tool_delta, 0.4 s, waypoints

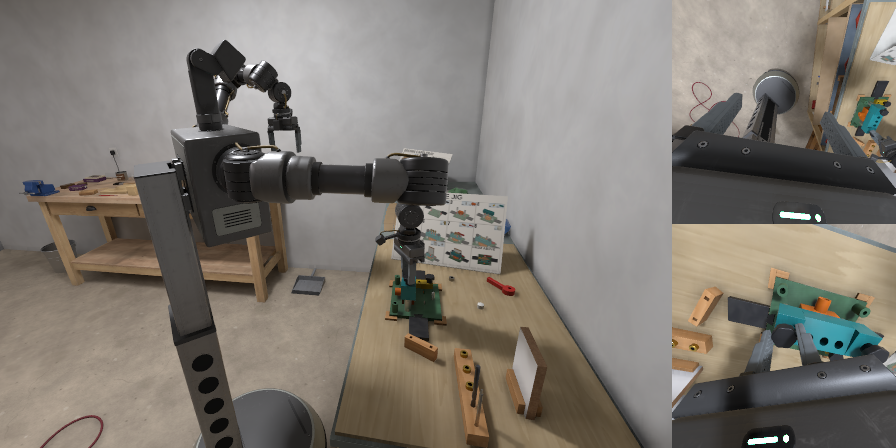R 194 543 884, 2 100 -1, -25 2 97, 32. L -210 202 1327, 0 100 0, 90 0 -43, 110. Base. Camera 691, -2 37 93, 100 5 0

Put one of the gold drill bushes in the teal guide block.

R501501499501500469511 L500499500 B500500500
